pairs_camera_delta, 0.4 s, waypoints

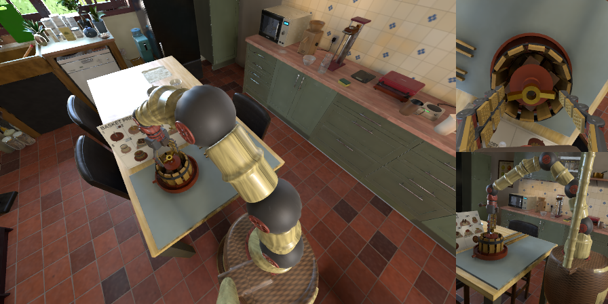R -313 24 822, 0 57 82, -43 74 -52, 93. Base. Camera 911, 0 -57 -82

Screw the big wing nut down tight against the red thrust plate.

position x=+33 y=-5 z=+2 | base forward=+0 left=+0 turn_left=+0.0
